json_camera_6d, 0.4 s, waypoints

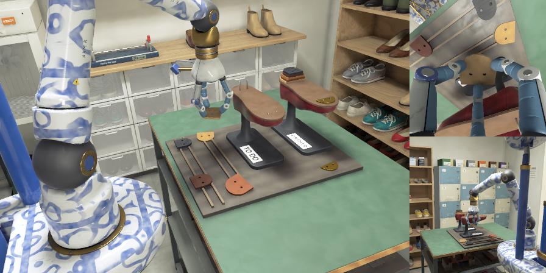R 16 -81 954, 7 86 50, 66 -42 63, 46, tips 0 -29 147, 28 16 147, -28 16 147. Base. Camera 566, -7 -86 -50
{"arm": {"position": [0.016, -0.081, 0.954], "rotation": [-0.751, -0.287, 0.595, 0.657, -0.419, 0.627], "gripper": 0.046, "thumb": [0.000, -0.029, 0.147], "index": [0.028, 0.016, 0.147], "middle": [-0.028, 0.016, 0.147]}, "base": [0.000, 0.000, 0.000]}

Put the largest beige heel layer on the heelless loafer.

{"arm": {"position": [0.023, -0.153, 0.917], "rotation": [-0.299, -0.461, 0.835, 0.952, -0.202, 0.229], "gripper": 0.031, "thumb": [0.000, -0.019, 0.144], "index": [0.015, 0.009, 0.143], "middle": [-0.016, 0.009, 0.143]}, "base": [0.000, 0.000, 0.000]}
